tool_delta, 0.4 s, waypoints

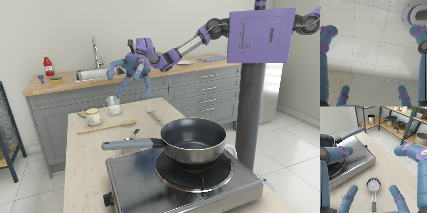R -148 254 859, -24 45 -86, -59 63 50, 126, tips 0 -73 179, 73 0 179, 0 73 179, -73 0 179. L 1126 51 860, 0 100 0, -97 0 26, 195, tips 0 110 179, 110 0 179, 0 -110 179, -110 0 179. Camera 531, -2 38 93, 100 6 0

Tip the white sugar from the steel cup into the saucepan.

R491510510500500500501t500500500i500500500m500500500r500500500 L500500500
